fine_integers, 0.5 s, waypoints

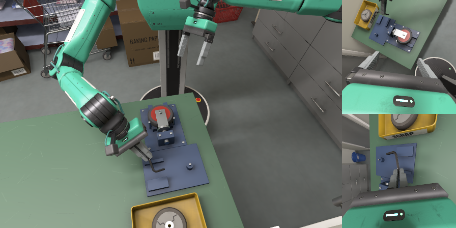R 704 -130 86, 24 52 -82, 37 -83 -41, 5. L 418 24 233, 48 -30 -82, -83 -44 -33, 110. Base. Camera 982 -71 673, -60 3 -80, 5 100 1
70414,-12983,8606,-25698,-4121,-4593,536,41840,2401,23308,-24842,16482,-9347,11000,0,0,0

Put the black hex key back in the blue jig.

72005,-12363,5282,-25847,-1315,-3010,37,41839,2413,23307,-24838,16487,-9338,11000,-6,-2,1
